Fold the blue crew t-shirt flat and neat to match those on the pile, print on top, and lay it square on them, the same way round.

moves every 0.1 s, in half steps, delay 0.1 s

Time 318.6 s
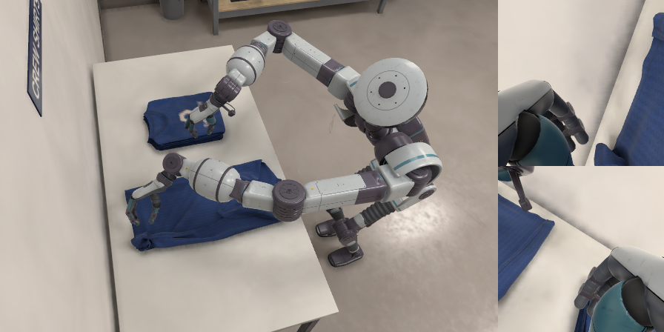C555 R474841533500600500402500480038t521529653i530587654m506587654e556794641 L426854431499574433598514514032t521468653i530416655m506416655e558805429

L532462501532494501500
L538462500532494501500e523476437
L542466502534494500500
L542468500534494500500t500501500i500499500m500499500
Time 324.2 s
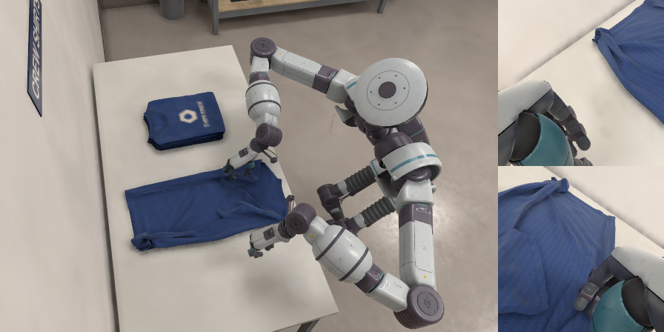C555 R517867495500600500403500477032t521532653i530584655m506584654e539801618 L539847401507600502596493528012t521458653i530426654m506426654e654808341

R500522496
R500518498
R500512498
hold
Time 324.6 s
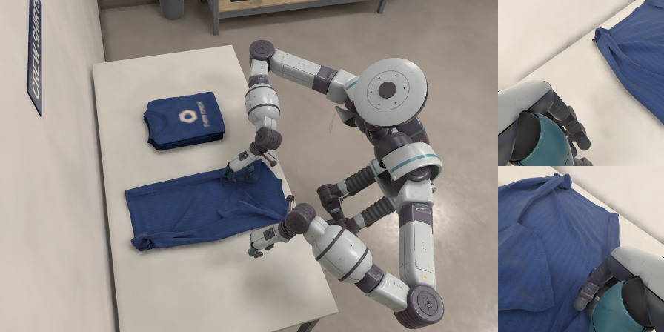C555 R517871495500600500403500477032t521532653i530584655m506584654e538804617 L539847401507600502596493528012t521458653i530426654m506426654e654808341

hold
Rm500501501
Rt500500501
R500502500
R500504500
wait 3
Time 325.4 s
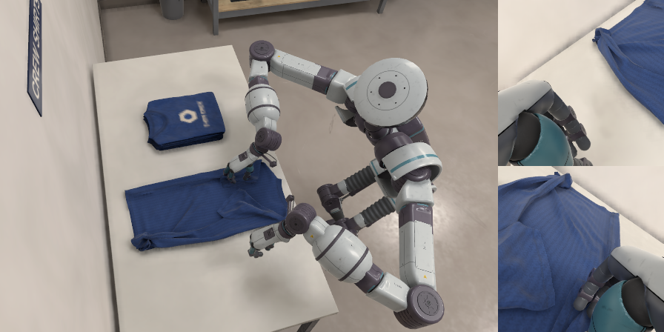C555 R517872495500600500403500477032t521532654i530584655m506584655e538805617 L540847401507600502596493528012t521458653i530426654m506426654e654808341

Rt500499500
hold
R500504500
hold
Rt500499499
Rm501501500
hold
Rt501499500
hold
Rt501498501i500499500
Rt500502500i500497499m499499500
Rt500506499i500495499m499498499
Rt501508499i500494499m500497499
Rt501505500i500497500
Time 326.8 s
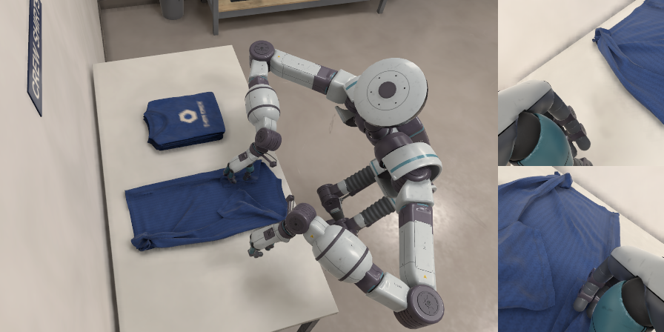C555 R517872495500600500403500477029t521534653i530581654m506583654e538805617 L540847401507600502596493528012t521458653i530426654m506426654e654808341

Rt500501500m500499500
Rm500499500
Rt500499500m500499501
Rt500498501
Ri500501500
hold
Rm500499500
hold
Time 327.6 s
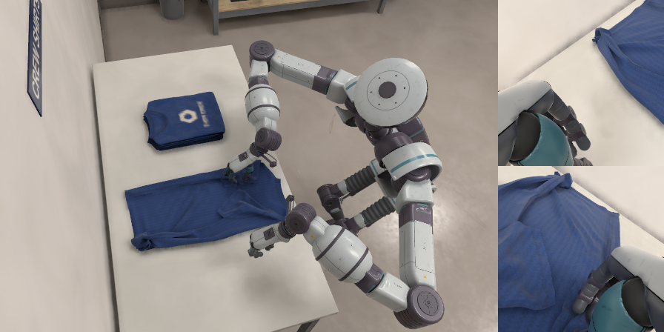C555 R517872495500600500403500477024t522536653i530580654m505581654e538805617 L540847401507600502596493528012t521458653i530426654m506426654e654808341

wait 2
Rt500498500m500501500
Rt500499500i500501500m499500500
hold
Rt500501501i500500501m500498500
Rt500503500i500499500
Rt501512497i500493498m501496498
Rt501519494i500488496m500493497
Rt501518495i500489497m500493498
hold
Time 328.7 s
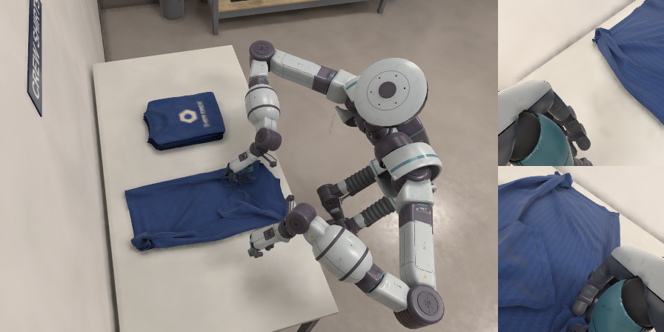C555 R517872495500600500403500477008t522547650i530573652m506576653e538805617 L540847401507600502596493528012t521458653i530426654m506426654e654808341

Rt501507498i500495499m500497500
Rt501508497i500493498m500497499
Rt501509497i499492498m500496499
R500502500
Rt501510497i500492498m500497500
Ri500491497
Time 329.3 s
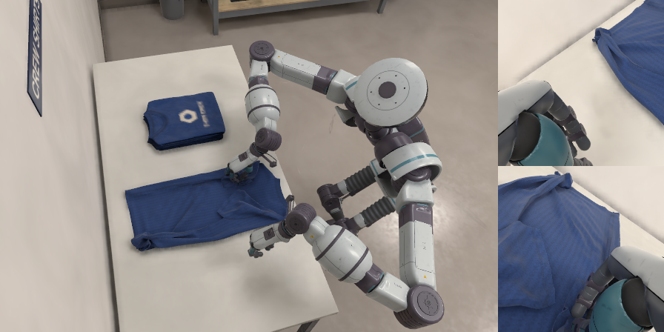C555 R517872495500600500403500477000t522551650i529571653m506570652e538805617 L540847401507600502596493528012t521458653i530426654m506426654e654808341

Rt501511496m501496499
Rt501512496i499490497
hold
hold
Rt501513495i500489496m500496499
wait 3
R500494496
R502486492e496486492
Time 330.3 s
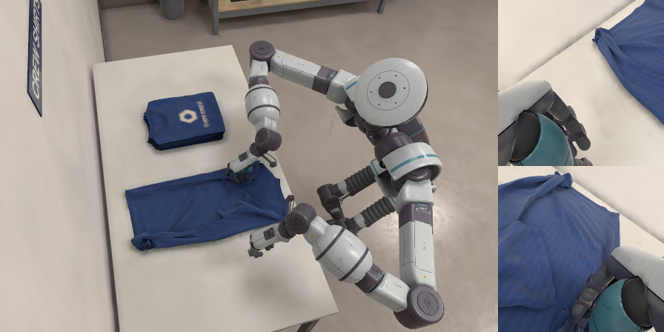C555 R517872495500600500403500477000t522551651i529570654m506569653e538805617 L540847401507600502596493528012t521458653i530426654m506426654e654808341

R501480488
R501476486m500496499
R501472484
R501474484t501514495
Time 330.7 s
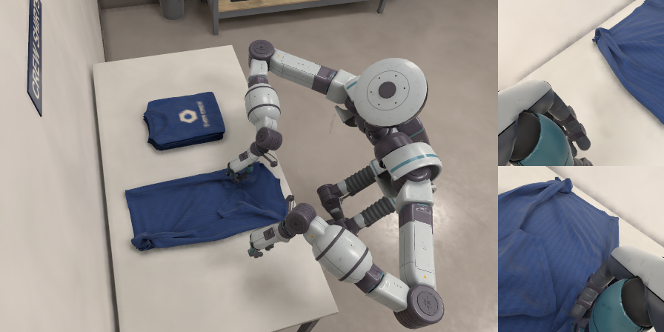C555 R517867492500600500403500477000t522551651i529570654m506568653e537802615 L540847401507600502596493528012t521458653i530426654m506426654e654808341

R501476486i500488496
R502480490
R500488494m500496498
hold
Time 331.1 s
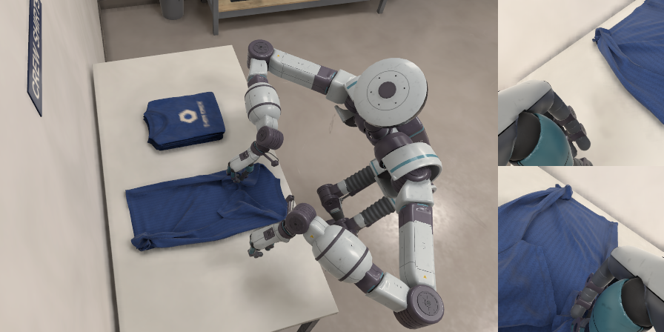C555 R518863489500600500403500477000t522551651i530570654m506568653e536800612 L539847401507600502596493528012t521458653i530426654m506426654e654808341

Rt501515495
R500500500
Ri499488496
Rt501515494i499487495
Rm500496499
hold
hold
Rt501516494m501496498
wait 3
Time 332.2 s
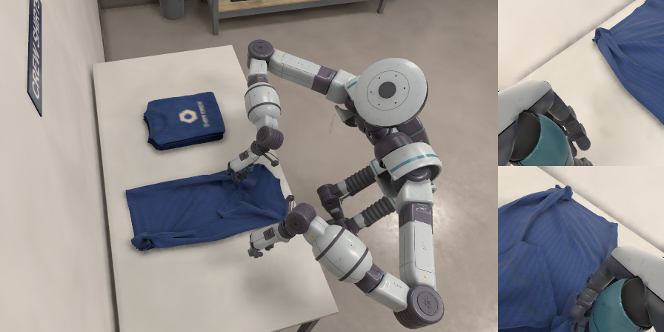C555 R517863489500600500403500477000t522552652i530569654m506566653e536800612 L539847401507600502596493528012t521458653i530426654m506426654e654808341

Ri500486495
hold
hold
Rm500496498
hold
Rt502516494
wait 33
R502500492
R501498484
R503496476
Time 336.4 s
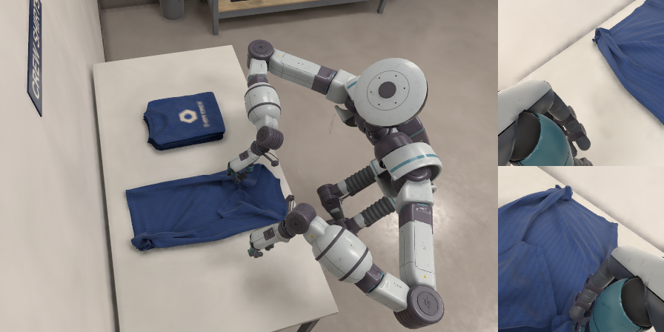C555 R518863489500600500403500477000t521552652i531568654m506566653e535800611 L539847402507600502596493528012t521458653i530426654m506426654e654808341

R503496474
R505496470
R503496470
R503494470
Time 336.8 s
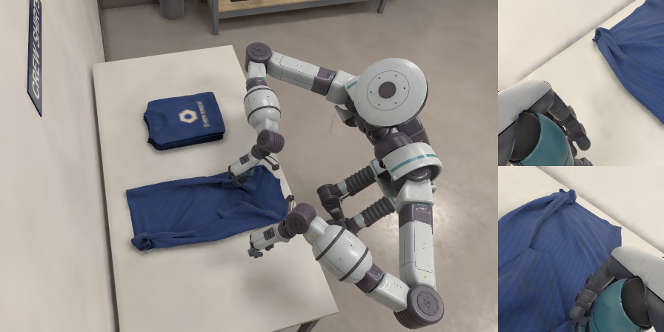C555 R518862483500600500403500477000t521552652i531568654m506566653e533799605 L539847401507600502596493528012t521458653i530426654m506426654e654808341

R503494472e491490468
R505496476
R503496480500498500500
R502500490
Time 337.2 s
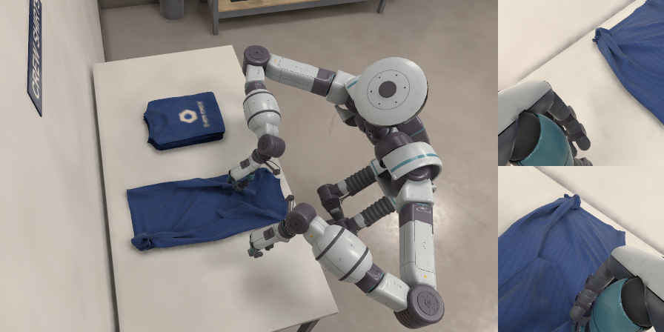C555 R519861477500600500403500477000t521552652i531568654m506566653e531798599 L539847401507600502596493528012t521458653i530426654m506426654e654807341

hold
hold
hold
hold
hold
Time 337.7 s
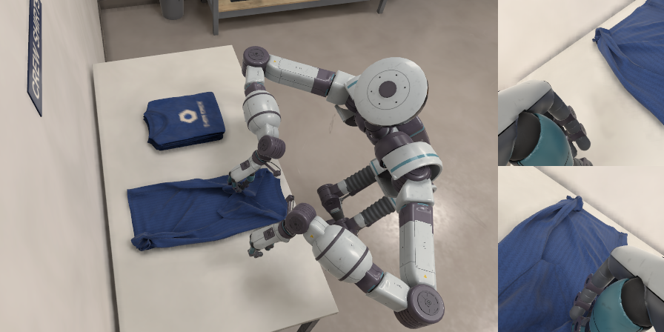C555 R519861476500600500403500476000t521552652i531568654m506566653e530798598 L540847401507600502596493528012t521458653i530426654m506426654e654808341

R500502492
R501504484
R503506476
R503508474
R503512474
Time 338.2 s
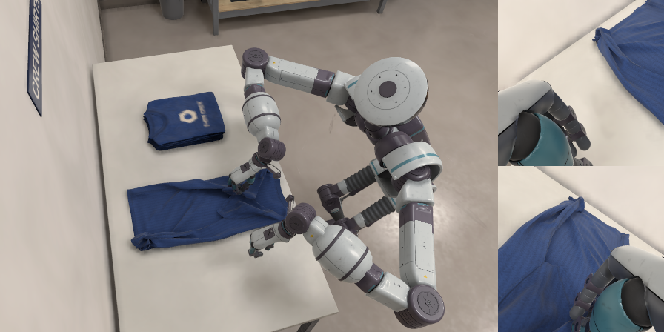C555 R519861473500600500403500476000t521552652i531568654m506566653e529798595 L540847401507600502596493528012t521458653i530426654m506426654e654808341

R501514476
R501518480
R501520482
R501520486
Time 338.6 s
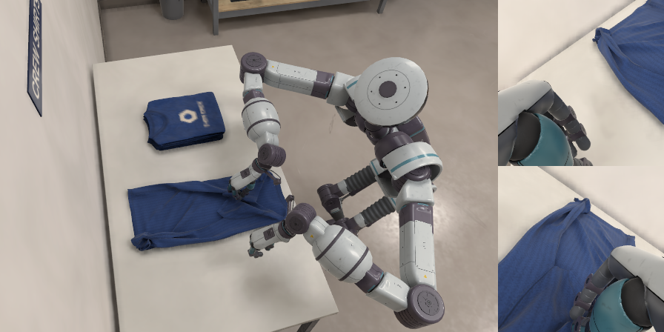C555 R519864468500600500403500476000t521552652i531568654m506566653e528800589 L539847401507600502596493528012t521458653i530426654m506426654e654808341

R502516490
R502510494
hold
hold
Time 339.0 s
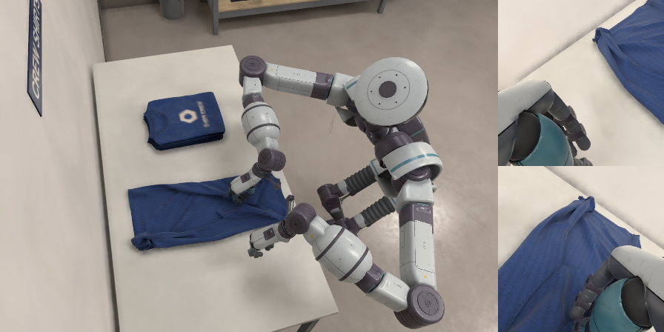C555 R520868466500600500403500476000t521552652i531568654m506566653e527802587 L539847401507600502596493528012t521458653i530426654m506426654e654808341

hold
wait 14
R500506498
R500512496
R502514496
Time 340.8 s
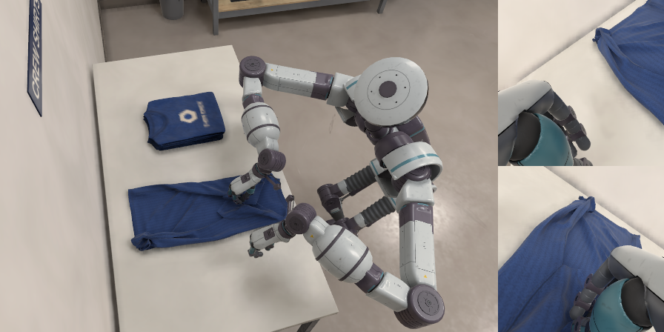C555 R520868466500600500403500476000t521552652i531567654m506566653e527802587 L540847401507600502596493528012t521458653i530426654m506426654e654808341

R502512496
R502508498
hold
hold
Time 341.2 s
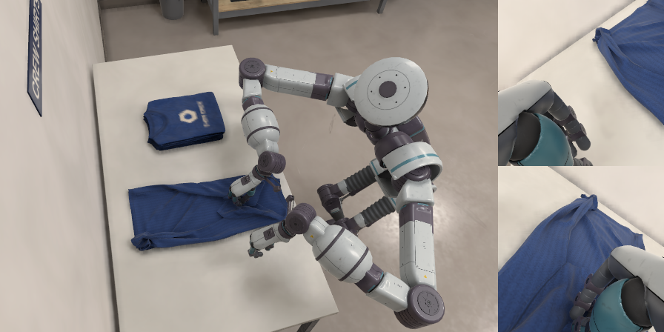C555 R520870465500600500403500476000t521552652i531567654m506566653e527804586 L540847401507600502596493528012t521458653i530426654m506426654e654808341

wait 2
Rt502510496i499492497m500498499
Rt501500500i499499500m500502501
Rt500493501i499503500m500505501
Rt500492502i499504501m500505502
Rt500493502m500505501
Rt500496501i500503501m500504501
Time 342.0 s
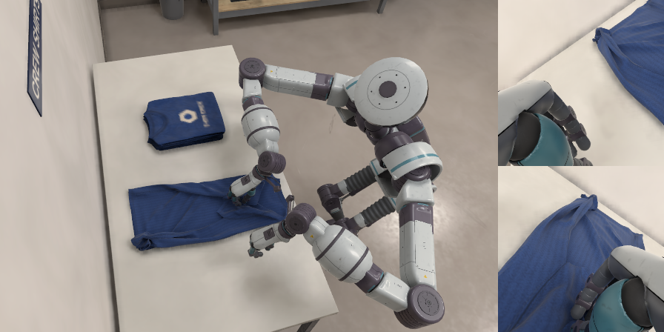C555 R520870465500600500403500476005t521546653i530571654m506571654e527804586 L540847401507600502596493528012t521458653i530426654m506426654e654808341

Rt500495500i500504500m500506500
Rt500495500i500503500m500505500
Rm500504500
Rt500496500i500501500m500503500
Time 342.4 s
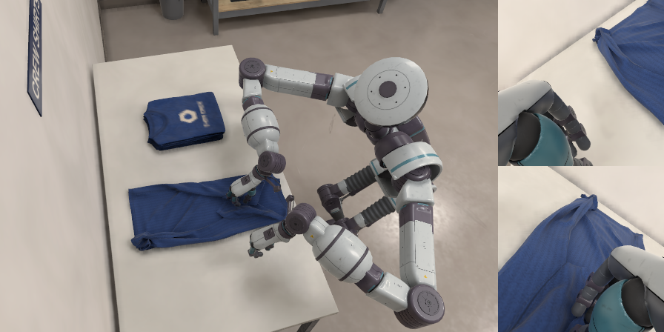C555 R520870465500600500403500476015t521541653i530574655m506577654e527804586 L540847401507600502596493528012t521458653i530426654m506426654e654808341

Rt501494499i500504500m500505500
hold
hold
Rt500495500i500504500m500504500
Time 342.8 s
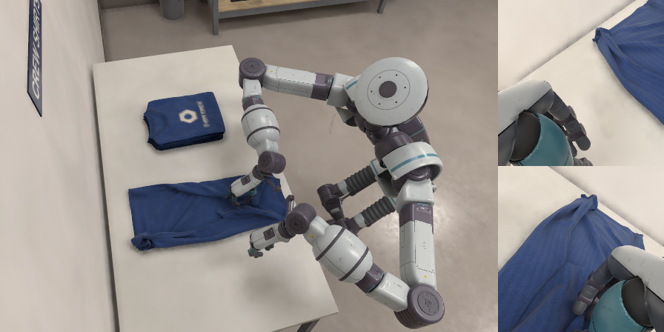C555 R520870465500600500403500476024t522536652i530578655m506581654e527804586 L540847401507600502596493528012t521458653i530426654m506426654e654808341

Rt500495501
Rt500494501i500504500m499505501
Rt500494501i500504500m499506501
Rt500495500
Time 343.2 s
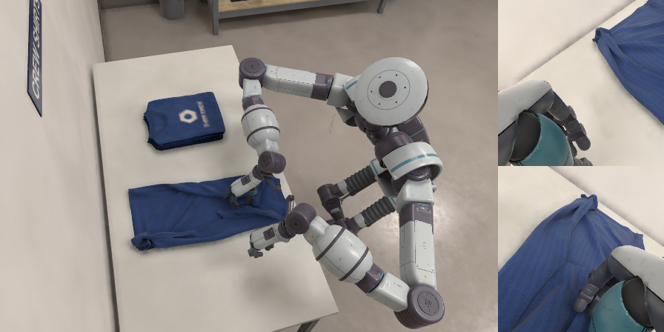C555 R520870465500600500403500476033t522530653i530582655m505585654e527804586 L540847401507600502596493528012t521458653i530426654m506426654e654808341

Rt500493500i500505500m500507500
hold
Rm501504500
R500498500t500498500
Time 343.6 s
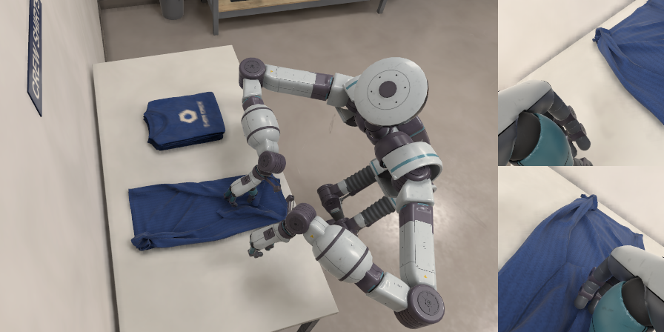C555 R520870465500600500403500476045t521525653i530588655m505592654e527804586 L540847401507600502596493528012t521458653i530426654m506426654e654808341

R500488500t500504500i500497500m501500500
R500476502t501512498i500492498m500496499
R502466504t501519497i500488498m500494499
R502462504t501517497i500490498m500493499e500472506
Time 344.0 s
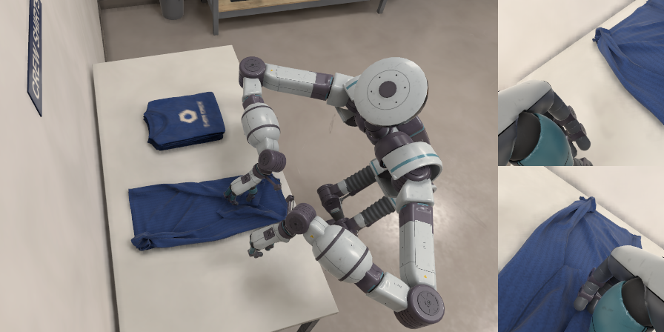C555 R520867465500600500403500476033t522532652i530582654m506590654e527803586 L539847401507600502596493528012t521458653i530426654m506426654e654808341

R502464504t499492502i500508502m500500501
R500468506t499488503i500510502m500500501
R497474516502500498500
R493482532502500496500t500499500i500499500m500499500
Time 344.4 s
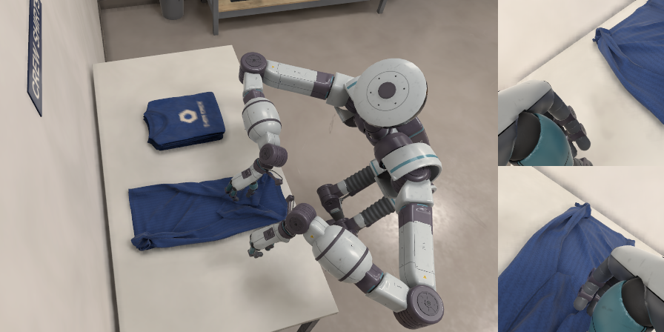C555 R520860467500600500403500476035t521531653i530585655m506587654e527798587 L539847401507600502596493528012t521458653i530426654m506426654e654808340

R490486546502500494500t500501500i500498500m500498500
R486484555502500494500t500503500i500498500
R485480559502500494500t500501500m499500500
R485478561502500494500t500505499i500496499m500499500
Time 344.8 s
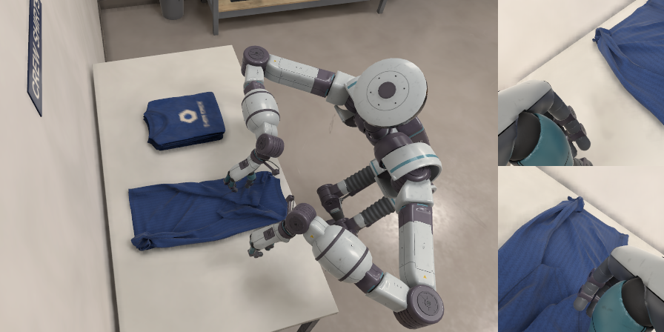C555 R518857476504600501403504476032t521532653i530584655m506585654e530796596 L539847402507600502596493528012t521458653i530426654m506426654e654808341

R487480561502500494500t500501500i500498500
R486482557502500494500t500503500i500496500m500495500
R488484551502500494500t500503500m500495500e522490545
R490488540502502494500t500503500m500495500e518490537
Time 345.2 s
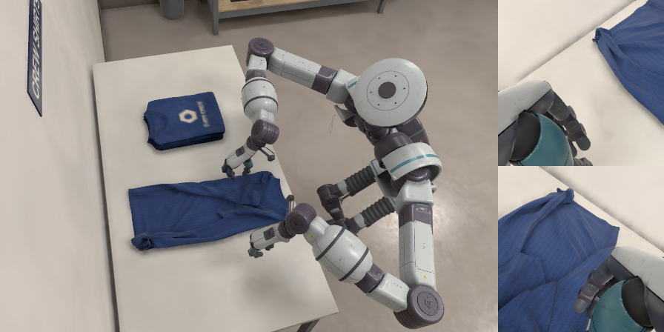C555 R516852489508600502403508476025t522535653i530580655m506582654e535795609 L540847401507600502596493528012t521458653i530426654m506426654e654808340

R495492522t500503499i500497499m500499499e511492520 Le500492500
R498498508502500498500t500499500i500499500m500499500
Rt500501500i500499500m500499500
Rt500509498i500495499m500496499
